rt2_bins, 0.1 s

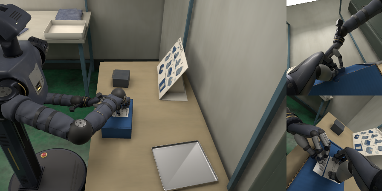R 514 22 874, 1 0 -100, 17 99 0, 35, tips 15 21 124, 21 72 125, 4 71 125, -13 72 121, -28 74 109. L 456 24 877, 80 -44 -41, -48 -4 -88, 0, tips 15 -40 124, 21 -51 125, 3 -53 126, -12 -54 122, -28 -51 109. Base. Camera 532 -962 1780, 9 77 -63, 100 -8 4

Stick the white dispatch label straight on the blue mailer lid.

0 128 128 128 128 128 128 154 128 128 128 128 128 128 128 128 128 128 128 128 128 128 128 128 128 129 128 128 128 255 128 131 129 128 126 129 128 126 128 128 126 128 127 127 128 128 128 128
